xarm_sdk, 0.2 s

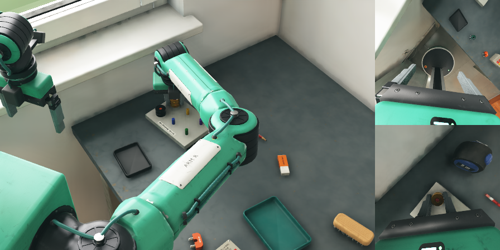R 763 -41 32, 22 11 -97, 44 -90 0, 30. L 340 73 319, 0 0 -100, 0 -100 0, 110. Camera -228 -544 1109, 62 29 -73, 40 -91 -2
right.set_servo_cartesian([762.9, -40.9, 32.1, 180.0, -14.3, 25.9])
right.set_gripper_position(228)
left.set_servo_cartesian([339.5, 72.6, 319.3, -180.0, 0.1, 0.0])
left.set_gripper_position(850)

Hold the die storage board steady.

right.set_servo_cartesian([762.8, -40.1, 30.9, 180.0, -14.2, 25.8])
right.set_gripper_position(360)
left.set_servo_cartesian([339.9, 72.4, 319.2, -180.0, 0.0, 0.0])
